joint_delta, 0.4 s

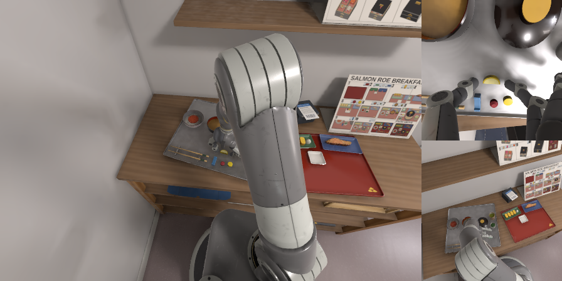R joints -46 29 -25 121 12 39 92, 469 190 29, 0 0 -100, -11 -99 0, 55, tips 0 -40 176, 30 124 157, 0 38 178, -30 124 157. Torso joints 748. Base. Camera 11 171 766, 56 11 -82, 19 -98 0

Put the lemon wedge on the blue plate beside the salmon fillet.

R503504504502506492498495t500504500i500500500m500496501r500500500
